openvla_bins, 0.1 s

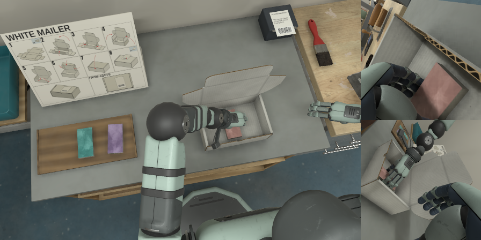R 447 -13 870, -21 1 98, -95 -25 -21, 67, tips 12 -1 105, 18 79 105, 3 79 106, -10 80 102. L 193 20 1032, -2 18 98, -98 18 -5, 58, tips 13 -4 105, 18 -75 105, 3 -75 105, -11 -75 102. Base. Camera 1006, -1 -31 -95

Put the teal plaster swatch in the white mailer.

128 128 128 128 128 128 213 128 128 128 128 128 128 128 128 128 128 128 128 128 128 128 128 128 128 212 128 126 128 128 128 128 128 129 128 128 128 128 128 128 128
